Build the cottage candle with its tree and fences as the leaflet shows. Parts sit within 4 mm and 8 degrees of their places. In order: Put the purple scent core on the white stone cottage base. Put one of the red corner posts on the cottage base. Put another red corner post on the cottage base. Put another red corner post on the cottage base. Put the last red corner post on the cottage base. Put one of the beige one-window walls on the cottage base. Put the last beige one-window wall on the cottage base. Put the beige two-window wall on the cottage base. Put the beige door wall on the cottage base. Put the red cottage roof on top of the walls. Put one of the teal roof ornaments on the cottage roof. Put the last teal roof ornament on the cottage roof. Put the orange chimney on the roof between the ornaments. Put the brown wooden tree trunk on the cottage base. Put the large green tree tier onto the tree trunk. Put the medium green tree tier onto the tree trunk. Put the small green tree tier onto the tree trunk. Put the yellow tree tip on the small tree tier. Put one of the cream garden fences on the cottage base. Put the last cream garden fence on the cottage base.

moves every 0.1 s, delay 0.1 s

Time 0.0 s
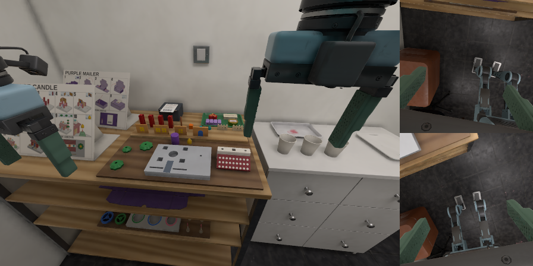C533 R531536294500600501598500480110e595505257 L432551293500600500598500479110e370504248

hold
R500498500e500503503 L500498500
R500492499e500506509 L500492500e502489496
R500485499e499505512 L500485499e503479493
R500478499501500500500e497499511 L500478499501500500500e503474492
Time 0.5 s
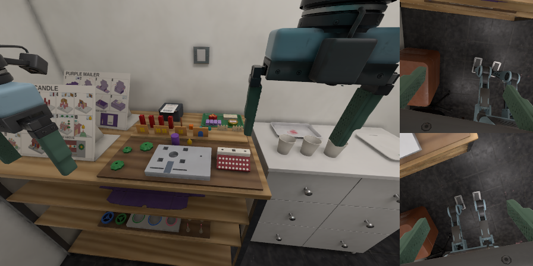C533 R531535295500600501598500480110e595508259 L432551293501600500598499480110e370505248

R499473499e494494509 L500473499e503472492
R499474499e494490506 L499474500e503472493
R500477500e496488503 L500477500e503473494
R500479500e496486501 L500479500e502475495
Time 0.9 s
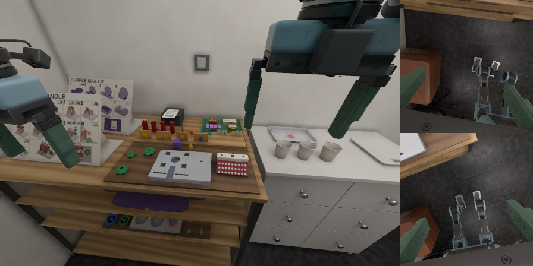C533 R532534297500600502598501480110e594516266 L433549296501600501598500479110e372502247

R500479499e497484499 L500479499501500500500e502475495
R500479499501500500500e497481497 L500479499e502474494
R500479500e498480496 L500480499e502474495
R500479500e497479495 L500479500e503473495
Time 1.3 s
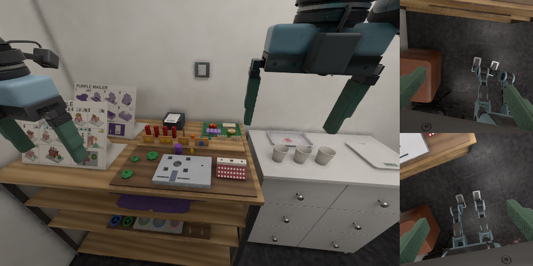C533 R533534301500600503598501480110e593519270 L433550300501600502598500479110e374501249

R500481500e497479494 L500480501e503473495
R500482500e497481494 L500482500e503474496
R500483500e496481494 L500482500e503473496
R500486501e497482492 L500485501e504472497
